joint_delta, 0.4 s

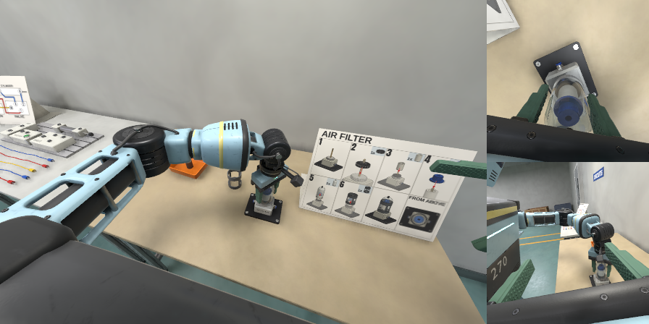R joints 34 43 17 125 -51 79 -40, 342 -231 1226, 6 100 -7, 99 -5 9, 110. L joints 99 15 -92 85 -96 86 -58, 491 35 948, -1 0 -100, -78 62 1, 59. Torso joints 481. Base. Head 15 42. Camera 140 22 1409, 71 20 -67, 26 -96 0

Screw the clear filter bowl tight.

R500500500499500500499500 L500499500499500500500455 B500500500 E499500
